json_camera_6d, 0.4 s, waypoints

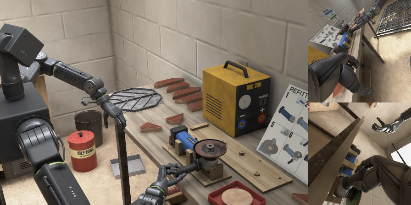R 96 252 1411, 89 -22 39, -45 -56 70, 20, tips 9 22 104, 21 52 105, 5 56 105, -8 35 48, -18 35 43. L -177 111 1703, 5 91 41, -84 -18 52, 62, tips 13 -2 104, 17 -76 105, 3 -77 105, -10 -77 102, -23 -76 91. Base. Camera 856, -5 -91 -41
{"right": {"position": [0.096, 0.252, 1.411], "rotation": [-0.064, 0.799, 0.597, -0.445, -0.559, 0.700], "gripper": 0.020, "thumb": [0.009, 0.022, 0.104], "index": [0.021, 0.052, 0.105], "middle": [0.005, 0.056, 0.105], "ring": [-0.008, 0.035, 0.048], "little": [-0.018, 0.035, 0.043]}, "left": {"position": [-0.177, 0.111, 1.703], "rotation": [-0.546, 0.370, -0.752, -0.836, -0.184, 0.517], "gripper": 0.062, "thumb": [0.013, -0.002, 0.104], "index": [0.017, -0.076, 0.105], "middle": [0.003, -0.077, 0.105], "ring": [-0.010, -0.077, 0.102], "little": [-0.023, -0.076, 0.091]}, "base": [0.000, 0.000, 0.000]}

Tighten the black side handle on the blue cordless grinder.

{"right": {"position": [0.095, 0.251, 1.412], "rotation": [-0.433, -0.147, 0.889, -0.145, -0.962, -0.230], "gripper": 0.005, "thumb": [0.019, 0.059, 0.086], "index": [0.018, 0.037, 0.099], "middle": [0.004, 0.038, 0.097], "ring": [-0.008, 0.036, 0.047], "little": [-0.018, 0.036, 0.043]}, "left": {"position": [-0.177, 0.111, 1.703], "rotation": [-0.546, 0.369, -0.752, -0.836, -0.185, 0.517], "gripper": 0.062, "thumb": [0.013, -0.002, 0.104], "index": [0.017, -0.076, 0.105], "middle": [0.003, -0.077, 0.105], "ring": [-0.010, -0.077, 0.102], "little": [-0.023, -0.078, 0.090]}, "base": [0.000, 0.000, 0.000]}
